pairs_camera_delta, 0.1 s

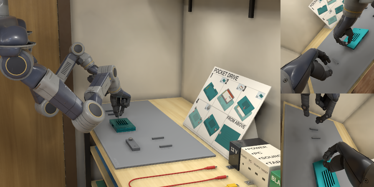R -101 90 1765, 0 97 24, 44 -21 87, 6, tips 15 36 124, 25 55 126, 7 57 125, -10 43 56, -22 42 51. L -188 -3 1870, 0 97 24, -100 -1 3, 23, tips 15 -28 124, 24 -66 125, 6 -66 125, -10 -40 66, -22 -39 60. Base. Camera 575, 0 -97 -25

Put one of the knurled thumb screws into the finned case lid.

R: position x=+3 y=+1 z=-1 grip=-6 thumb thumb_x=+1 thumb_y=+11 thumb_z=-4 index index_x=-3 index_y=-5 index_z=-2 middle middle_x=+0 middle_y=-5 middle_z=-2 ring ring_x=+0 ring_y=+0 ring_z=+0 little little_x=+1 little_y=-1 little_z=+1 | L: grip=+1 thumb thumb_x=+0 thumb_y=+0 thumb_z=+0 index index_x=+0 index_y=+0 index_z=+0 middle middle_x=+0 middle_y=+0 middle_z=+0 ring ring_x=+0 ring_y=+0 ring_z=+0 little little_x=+0 little_y=+0 little_z=+0 | base forward=+0 left=+0 turn_left=+0.0
